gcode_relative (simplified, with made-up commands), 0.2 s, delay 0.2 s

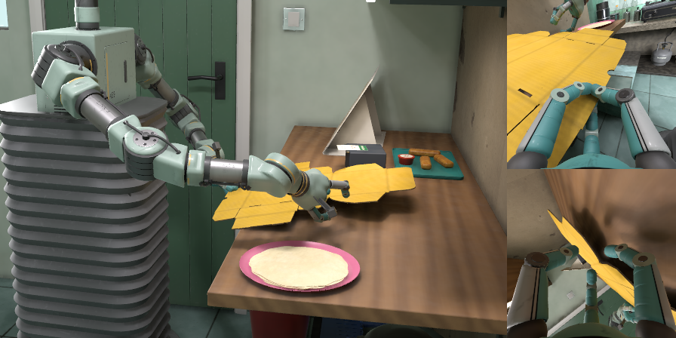R 717 -185 68, 47 77 -43, -83 21 -52, 45, tips 0 -30 147, 27 16 147, -26 15 147. L 412 70 -13, 52 -84 -16, -79 -54 31, 0, tips 0 5 145, 6 -2 146, -10 -5 146. Base. Camera 808 -1656 558, -18 94 -28, 98 20 2

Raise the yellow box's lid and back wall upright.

T1 G91 G1 X2.5 Y4.4 Z0.2 A0.0 B0.0 C0.3 S44.8
T2 G91 G1 X0.3 Y-0.1 Z0.1 A0.0 B0.0 C0.0 S36.2
